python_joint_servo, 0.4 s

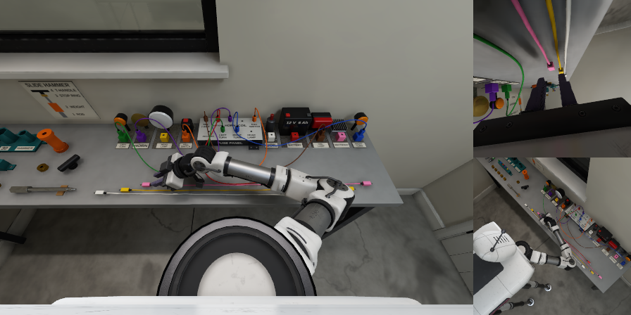R joints 56 63 -108 128 -104 41 -23, 567 279 852, 1 82 -58, -100 0 -1, 24. Torso joints 668. Base. Head 0 55. Camera 242 0 1449, 57 0 -82, 0 -100 0
arm.servo_j([0.983, 1.097, -1.881, 2.237, -1.818, 0.723, -0.397])
arm.gripper.move(0.024)
torso.move(0.668)
base.move(0.000, 0.000, 0.000)
head.move(0.000, 0.959)

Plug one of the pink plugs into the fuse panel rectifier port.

arm.servo_j([0.884, 1.053, -1.871, 2.185, -1.906, 0.718, -0.326])
head.move(-0.002, 0.959)
